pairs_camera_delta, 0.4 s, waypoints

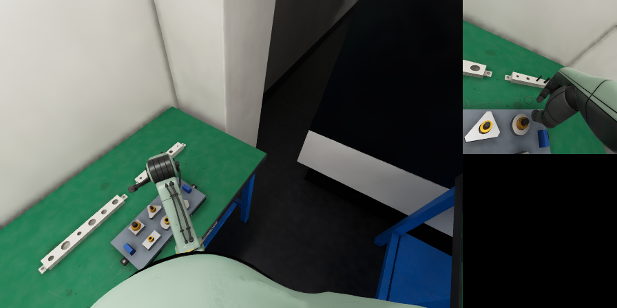R -265 101 839, -1 61 79, -42 -72 55, 10, tips 19 36 148, 21 78 151, 8 51 86, -13 48 78. Base. Camera 819, 0 -64 -77

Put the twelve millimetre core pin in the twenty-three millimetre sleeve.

position x=-47 y=-113 z=+105 rotation rx=-1.1 ry=+0.4 rz=-0.5 thumb thumb_x=+0 thumb_y=+0 thumb_z=+0 index index_x=+0 index_y=-1 index_z=+0 middle middle_x=+0 middle_y=+1 middle_z=+3 ring ring_x=+0 ring_y=+0 ring_z=+1 | base forward=+0 left=+0 turn_left=+0.0
